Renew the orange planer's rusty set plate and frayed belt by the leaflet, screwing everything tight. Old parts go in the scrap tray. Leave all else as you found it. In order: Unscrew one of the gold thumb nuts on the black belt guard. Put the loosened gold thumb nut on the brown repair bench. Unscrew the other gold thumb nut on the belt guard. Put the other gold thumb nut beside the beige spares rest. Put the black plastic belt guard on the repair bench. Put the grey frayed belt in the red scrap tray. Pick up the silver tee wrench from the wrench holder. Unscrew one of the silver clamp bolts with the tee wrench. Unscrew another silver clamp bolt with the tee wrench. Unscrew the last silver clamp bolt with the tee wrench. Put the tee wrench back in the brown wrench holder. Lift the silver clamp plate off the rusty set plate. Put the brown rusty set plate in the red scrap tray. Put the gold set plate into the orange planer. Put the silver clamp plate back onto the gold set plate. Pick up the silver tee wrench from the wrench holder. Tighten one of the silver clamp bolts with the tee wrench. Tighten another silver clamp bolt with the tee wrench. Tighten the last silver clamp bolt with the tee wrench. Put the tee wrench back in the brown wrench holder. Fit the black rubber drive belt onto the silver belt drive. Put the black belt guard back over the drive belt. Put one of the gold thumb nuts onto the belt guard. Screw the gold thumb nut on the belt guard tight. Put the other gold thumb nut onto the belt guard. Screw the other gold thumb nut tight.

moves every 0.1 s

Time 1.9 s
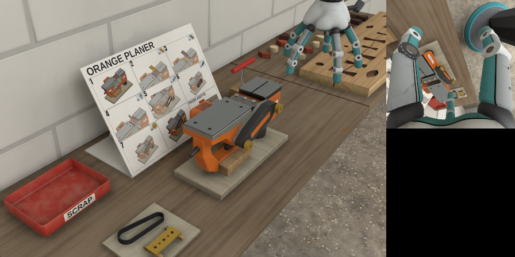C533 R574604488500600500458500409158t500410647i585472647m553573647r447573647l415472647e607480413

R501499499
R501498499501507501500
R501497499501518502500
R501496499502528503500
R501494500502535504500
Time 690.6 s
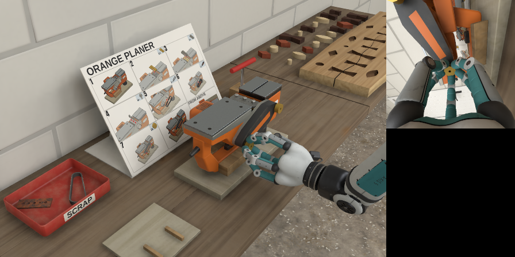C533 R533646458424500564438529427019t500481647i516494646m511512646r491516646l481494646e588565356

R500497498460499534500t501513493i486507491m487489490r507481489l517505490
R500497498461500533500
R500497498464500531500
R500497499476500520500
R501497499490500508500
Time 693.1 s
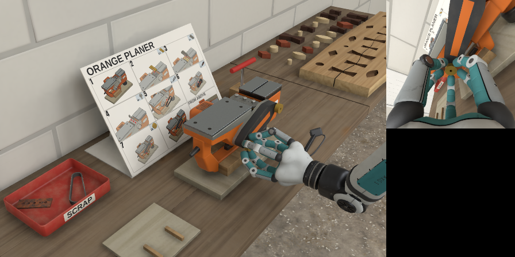C533 R533646458423500564480595475030t500477647i521492646m514518646r487519647l478492647e588565356

R501499499541500466500
R501499499541500466500t500499500i501500500
R501499499541500466500
R500498499541500465500
R500499499541500465500
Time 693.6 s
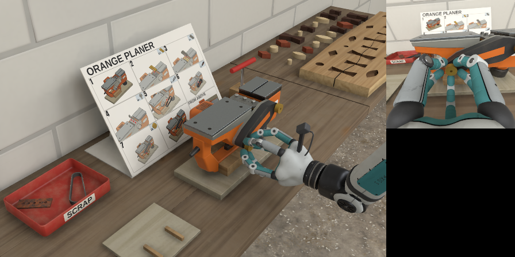C533 R533646458423501564540579547031t500476647i522492646m514518646r487519647l478492647e588565356

R500499499541500466500
R501499499541500466500
R501498499541500465500
R501498499541500465500
R500499499541500466500
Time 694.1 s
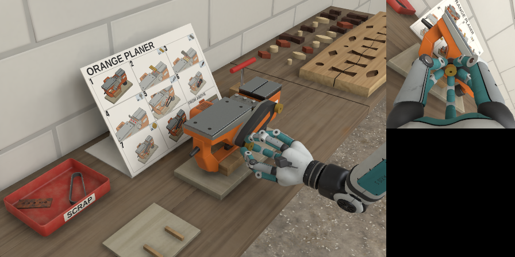C533 R533646458423500564564491576031t500476647i522492646m514518646r487519647l478492647e588565356

R500499499541500466500
R500499499541500465500
R501499499541500465500
R501499499541500465500
R501499499541500465500
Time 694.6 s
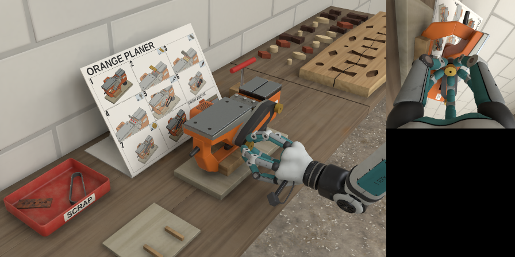C533 R533646458423500564530412536031t500476647i522492646m514518646r487519647l478492647e588565356

R500498499541500466500
R500499499538500468500
R501499499531500474500
R501499499517500485500
R501499499506500495500
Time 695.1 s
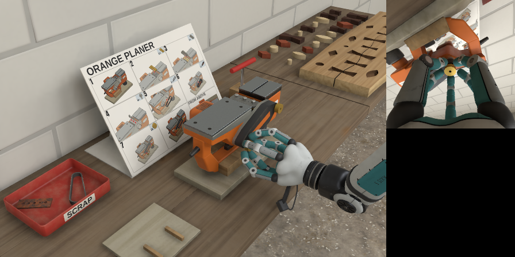C533 R533646458423500564488402486031t500476647i522492646m514518646r487519647l478492647e588565356

hold
hold
R500498499499500501500t500503500i499501500m498498500r501497500l502501500
R500498499498500502500t500506500i496502500m497496500r503495500l505502500
hold
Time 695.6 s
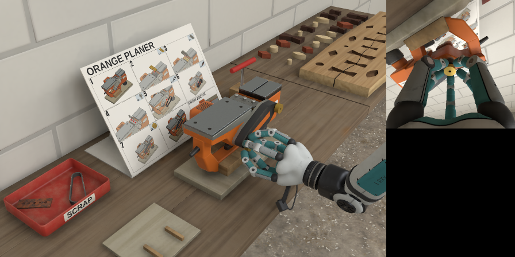C533 R533646458423500564489401487026t500479647i521493646m513517647r488517647l479493647e588565356

R501499499496500503500t500506500i496501500m497496500r503495500l503501500
R500499499484500513500t500500499i496501500m497496500r501499499l500500499
R500499499472500524500i496501500m499500500r500499499
R500499499464500531500t500506498i497501499m497497498r504494497l506502498
R500499499461500534500t500512496i492503495m493492494r508488494l513504495
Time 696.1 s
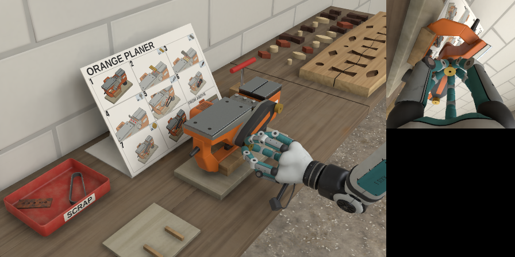C533 R533646458423500564525408530022t500481647i517494647m511514647r490517648l480494647e588565356

R500499499460500534500t500515493i486505491m489486490r511481489l519506490
R500499499460500534500t500515492i484506490m488485489r511480487l520506489
R500499499460499534500i485505491m488485489r510479487l519505489
R501499499459499535500i486505491m487485489r509479488
R501500499459500535500r508479488l519504489
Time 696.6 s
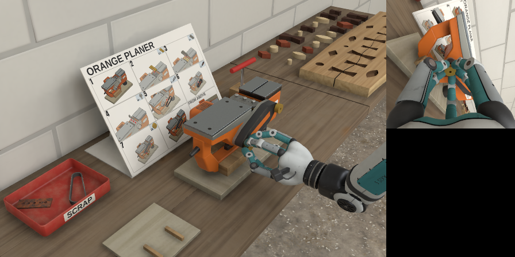C533 R533646458423500564563481576020t500483647i516495646m511513647r491517647l482495647e588565356

R500500498460500534500
R500500498460500534500
R500500498459500534500
R500500498459500534500i486506491r507478488
R500500498460500535500m486486489
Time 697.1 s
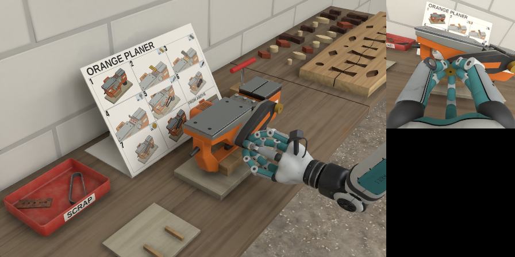C533 R533646458423500564545571554020t500483647i516495646m511514647r491517647l482495646e588565356

R500500498460500535500
R499500497460500534500
R499499497460500534500
R499499497459500534500m487485488l517507490
R499499497459499535500i484503490
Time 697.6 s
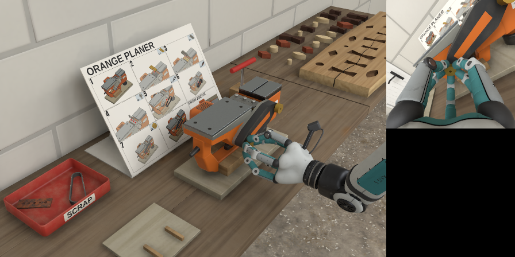C533 R533646458423501564488598484020t500482647i517496646m510514647r490515647l483493646e588565356

R499499497460500535500
R499499497460500534500l516509490
R499498497460500534500
R500498498460500534500
R500498498460500534500
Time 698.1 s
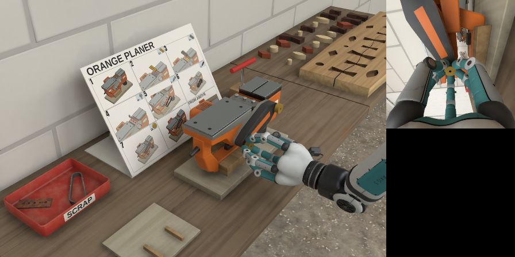C533 R533646458423500564441538429020t500482647i517495646m510514646r490515647l483493646e588565356

R500498498460500534500
R500498498460500534500
R500498498461500533500i484503491m488485489l516510490
R500498498464500531500
R500498498476500521500
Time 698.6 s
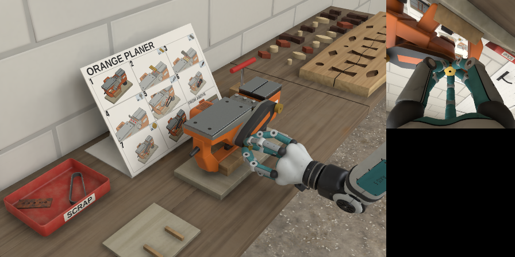C533 R533646458423500564444451433020t500482647i516495646m510514646r490515647l482493647e588565356

hold
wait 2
Rt500509495i490501495m493491494r506488493l510507494
R500498498502500499500t500502499i498500499m499498499r501498499l502501499
R500498498502500498500t500499500i501500500m500501500r500501500l499500500
R500498499503499497500m500501500r499501500
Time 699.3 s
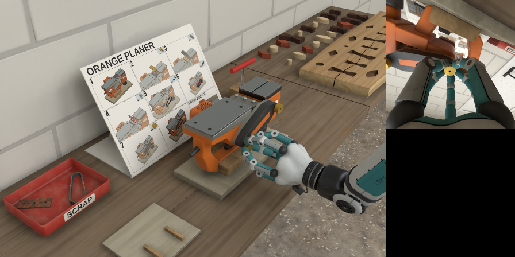C533 R533646458423500564445448435021t500480648i517495646m510514647r489515648l481492647e588565356

R500498499509499493500m500501500
R501499499516500487500t500500499i500500499l499501499
R500499499524500479500t500497499i503499499m503503499r498503499l496500499
R500498499531500474500t500496499i505497500m503503500r497504500l495500500
R500498499537500470500t500496499i505497501m503503500r498503500l497499500
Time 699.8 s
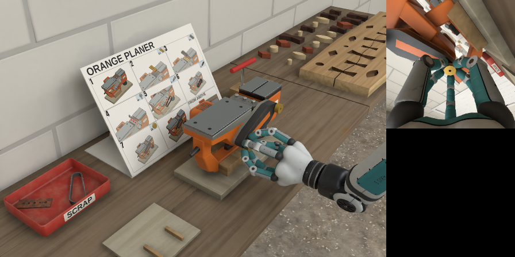C533 R533646458423500564437491423028t500477647i521494645m512517646r487518647l478493646e588565356

R501500499540500467500t500499499i503498501l499500500
R501499499541500465500t500501500i500500501l501500500
R501499499541501465500
R500499499541500466500
R500499499541500466500
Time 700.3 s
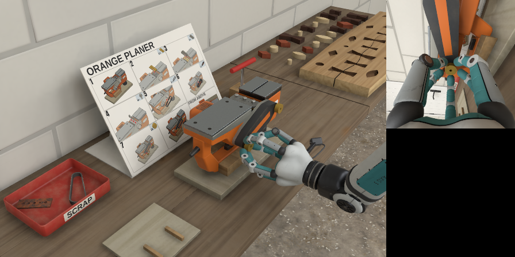C533 R533646458423500564460578451031t500476647i523492647m514519647r486519647l477492647e588565356

R501499499541500466500r500500499
R501499499541500465500
R501499499541500465500
R501498499541500466500
R500499499541500466500
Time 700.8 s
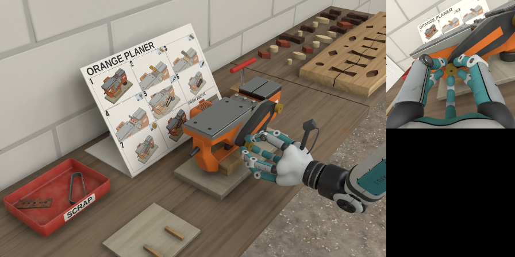C533 R533646458423500564520595523031t500476647i523493647m514519647r487519646l477492647e588565356

R500499499541500465500
R500499499541500465500
R501499499541500465500
R501499499541499466500
R501498499541499466500
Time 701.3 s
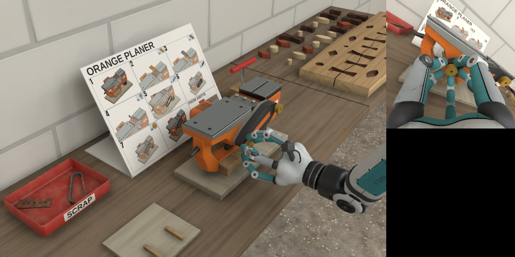C533 R533646458423500564560536571031t500476647i523493647m514519647r487519646l477492647e588565356

R501499499542500465500
R500499499542500465500
R500499499541500466500
R500498499541500466500
R501499499541500465500
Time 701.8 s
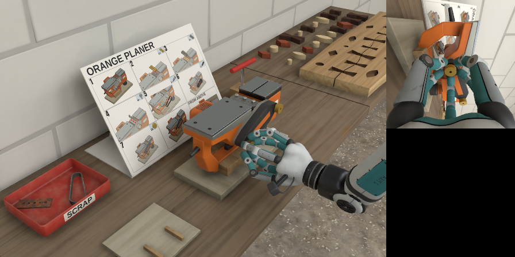C533 R533646458423500564548434558031t500476647i523493647m514519647r487519646l477492647e588565356

R501499499541500465500
R501499499541500466500
R500498499539500468500
R500499499534500471500
R500499499522501482500
